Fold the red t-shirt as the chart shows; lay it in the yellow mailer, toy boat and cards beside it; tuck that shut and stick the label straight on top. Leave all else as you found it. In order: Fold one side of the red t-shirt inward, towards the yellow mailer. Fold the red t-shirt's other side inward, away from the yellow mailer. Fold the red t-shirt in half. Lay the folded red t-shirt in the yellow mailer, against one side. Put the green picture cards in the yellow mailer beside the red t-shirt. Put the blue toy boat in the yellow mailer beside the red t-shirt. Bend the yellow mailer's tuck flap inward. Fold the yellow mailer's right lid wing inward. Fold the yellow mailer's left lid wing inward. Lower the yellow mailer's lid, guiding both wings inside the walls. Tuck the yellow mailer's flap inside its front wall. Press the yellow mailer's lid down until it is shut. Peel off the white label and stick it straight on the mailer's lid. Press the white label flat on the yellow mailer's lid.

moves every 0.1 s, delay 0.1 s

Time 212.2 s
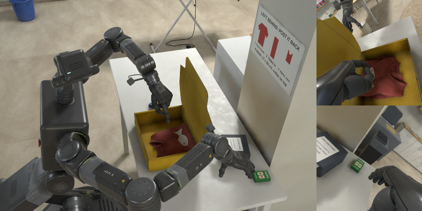C541 R571767460500600500598500518085t515497625i521597626m504597625r487598622l473596606e488723402 L502762537499600501431499572000t533421595i529390621m505460565r490463560l478463556e450721623

L522510474501514501500
L522510473502514501500
L522510473501514501500
L521509475501514500500
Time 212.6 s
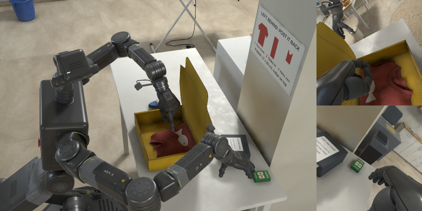C541 R572767460500600500598500518085t515497625i521597626m504597625r487598622l473596606e488723402 L511766527498600503445496583000t533422595i529390622m505460564r490462559l478462555e461724612

L519510477502516501500
L517510479502516500500
L512513483501513500500
L508515488500509500500e511510483
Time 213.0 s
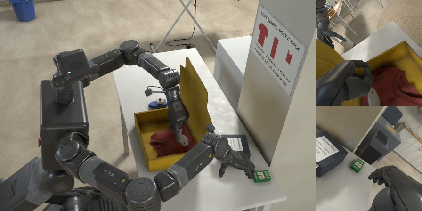C541 R571767459500600500598500518085t515497625i521597626m504597625r487598622l473596606e488723402 L519771518498600506464494593000t533422595i529390622m505460564r490462559l478462555e469729601

L505517492500507500500e507509489
L504517494500505499500
L503518495500504499500
L502516496500503500500
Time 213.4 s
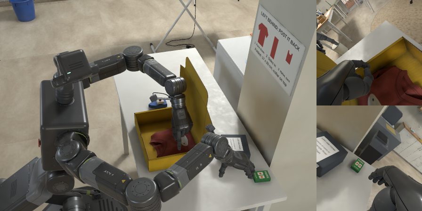C541 R571767460500600500598500518085t515497625i521597626m504597625r487598622l473596606e488723402 L521778514498600506472493596000t533422595i529390622m505460564r490462559l478462555e472733597

L501514498500502500500
L500512499
L499510499
L498511499
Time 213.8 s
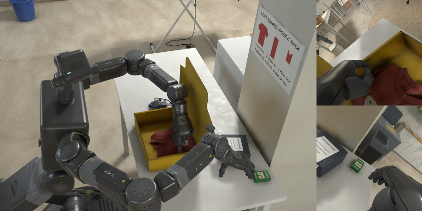C541 R571767460500600500598500518085t515497625i521597626m504597625r487598622l473596606e488723402 L522784513498600507475493597000t533422595i529390622m505460564r490462559l478462555e472736596

L498511499
L499510500
L499509500
L499509501
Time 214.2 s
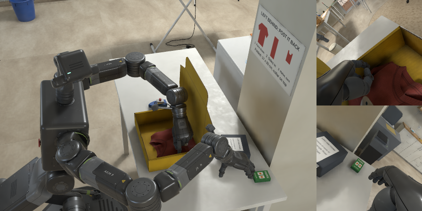C541 R571767460500600500598500518085t515497625i521597626m504597625r487598622l473596606e488723402 L522788513498600507475493597000t533422595i529390622m505460564r490462559l478462555e472739596

L499509501
L499508501
L499508501
L499508501
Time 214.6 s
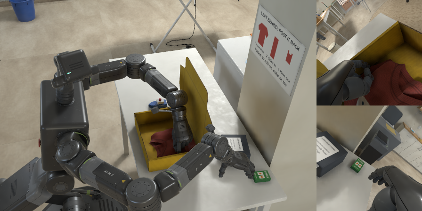C541 R571767460500600500598500518085t515497625i521597626m504597625r487598622l473596606e488723402 L522792513498600507475493597000t533422595i529390622m505460564r490462559l478462555e472741596

L499505501
hold
hold
L498499503
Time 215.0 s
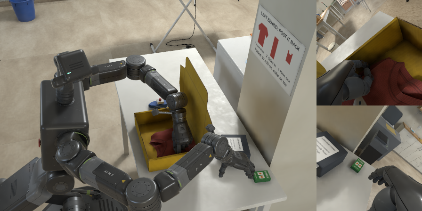C541 R571767460500600500598500518085t515497625i521597626m504597625r487598622l473596606e488723402 L522794513498600507475493597000t533422595i529390622m505460564r490462559l478462555e472742596

L497499505e498497503
L497499507
L497499507i499501500
L497500507
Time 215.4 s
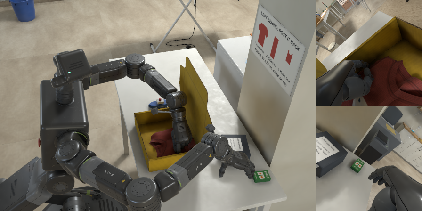C541 R571767460500600500598500518085t515497625i521597626m504597625r487598622l473596606e488723402 L521794515499600506475493597000t533422595i529390621m505460564r490462559l478462555e471741597

L497500507i500501500
L497499507
L497499508
L497499508
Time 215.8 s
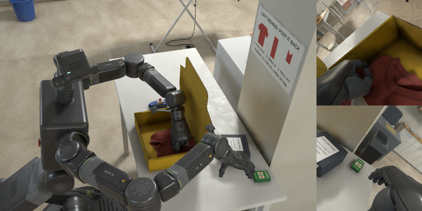C541 R571767460500600500598500518085t515497625i521597626m504597625r487598622l473596606e488723402 L521794517499600506475493597000t533422594i529390621m505460564r490462559l478462555e470742599

L497500507
L497500507
L497500507
hold
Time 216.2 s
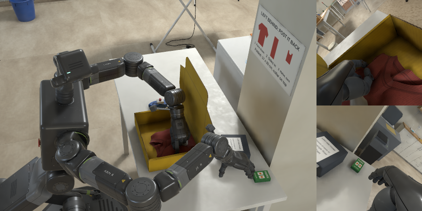C541 R571767460500600500598500518085t515497625i521597626m504597625r487598622l473596606e488723402 L520794520499600506475494597000t533422594i529389621m505460564r490462559l478462555e469742602

hold
Li499502501
hold
Li499503501
hold
L499499499i500503501
L500497496
L501495493
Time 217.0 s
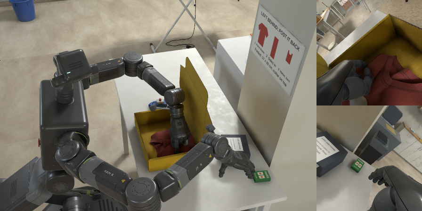C541 R571767460500600500598500518085t515497625i521597626m504597625r487598622l473596606e488723402 L520794520498600506475494597000t533422594i528391622m505460564r490462559l478462555e469742602

L501493492
L501488494501499500500i500499500
L500482496i500498499
L499478499500498500500
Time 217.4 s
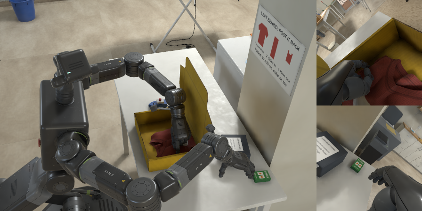C541 R571767460500600500598500518085t515497625i521597626m504597625r487598622l473596606e488723402 L521790517498600507474492596000t533422594i529391622m505460564r490462559l478462555e470740599

L498476500e500486500
L496476503499498500500e499485502
L494476504499497500500
L490476508499494500500
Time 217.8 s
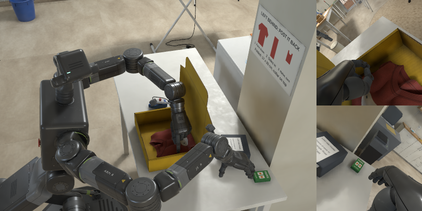C541 R571767459500600500598500518085t515497625i521597626m504597625r487598622l473596606e488723402 L520781518498600506471493595000t533422594i529390621m505460564r490462559l478462555e470734601

L483474511498491499500
L478473515497489499500
L475473518496489498500
L476476520497488499500
